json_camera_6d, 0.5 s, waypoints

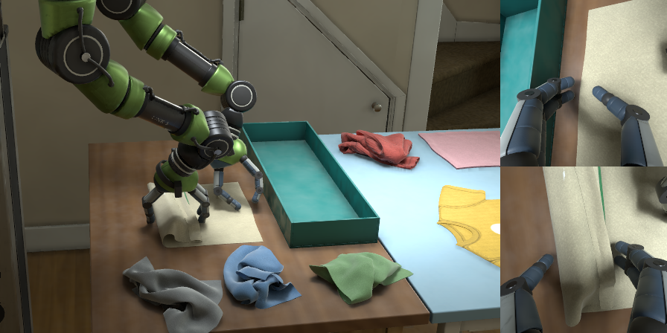R -159 105 1683, -6 73 69, 98 -7 17, 91, tips 0 -55 145, 12 53 147, -12 54 146. L -11 76 1760, 37 93 -8, -93 36 -3, 26, tips 0 22 145, 12 -21 146, -12 -21 146. Base. Camera 788, 4 -92 -39
{"right": {"position": [-0.159, 0.105, 1.683], "rotation": [-0.171, -0.684, 0.709, 0.983, -0.072, 0.167], "gripper": 0.091, "thumb": [0.000, -0.055, 0.145], "index": [0.012, 0.053, 0.147], "middle": [-0.012, 0.054, 0.146]}, "left": {"position": [-0.011, 0.076, 1.760], "rotation": [0.005, -0.083, -0.997, -0.931, 0.364, -0.035], "gripper": 0.026, "thumb": [0.000, 0.022, 0.145], "index": [0.012, -0.021, 0.146], "middle": [-0.012, -0.021, 0.146]}, "base": [0.000, 0.000, 0.000]}

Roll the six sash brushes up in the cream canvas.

{"right": {"position": [-0.161, 0.106, 1.683], "rotation": [-0.171, -0.684, 0.709, 0.983, -0.073, 0.167], "gripper": 0.066, "thumb": [0.000, -0.041, 0.145], "index": [0.012, 0.041, 0.147], "middle": [-0.012, 0.041, 0.146]}, "left": {"position": [-0.011, 0.076, 1.760], "rotation": [0.004, -0.083, -0.997, -0.931, 0.365, -0.034], "gripper": 0.027, "thumb": [0.000, 0.023, 0.146], "index": [0.012, -0.021, 0.146], "middle": [-0.012, -0.021, 0.146]}, "base": [0.000, 0.000, 0.000]}
